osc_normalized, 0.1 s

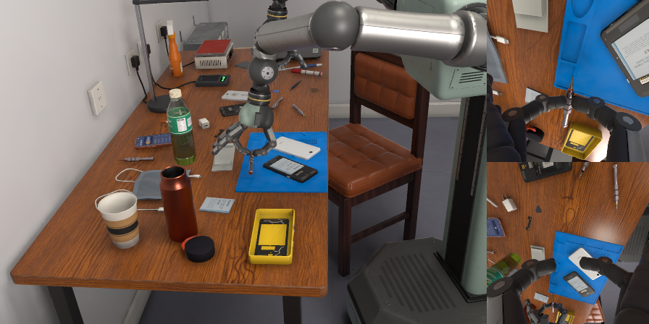R 471 -290 213, 17 0 -99, -99 0 -17, 29, tips 0 -24 129, 23 102 130, 0 22 131, -23 102 129. L 586 29 84, 22 12 -97, -97 12 -21, 5, tips 0 13 130, 23 -98 133, 0 -9 130, -23 -98 133. Base. Camera 697 1261 770, -6 -87 -49, -99 12 -8

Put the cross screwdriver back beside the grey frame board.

[0.000, 0.000, 0.000, 0.000, 0.000, 0.000, 0.55, 0.000, 0.000, 0.000, 0.000, 0.000, 0.000, 0.000, 0.000, 0.000, 0.000, 0.000, 0.000, 0.000, 0.000, 0.000, 0.000, 0.000, 0.000, 1.00, 0.000, 0.000, 0.000, 0.000, 0.000, 0.000, 0.000, 0.000, 0.000, 0.000, 0.000, 0.000, 0.005, -0.007, -0.057]
